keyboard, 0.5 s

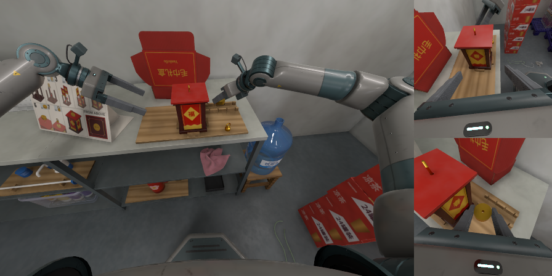R 62 366 582, -42 71 56, 80 0 60, 51. L -255 305 465, 73 64 25, 33 0 -95, 128. Base. Camera 1348, 0 74 67, 100 0 0

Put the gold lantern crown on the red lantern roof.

R> a48 r95 s16 x10
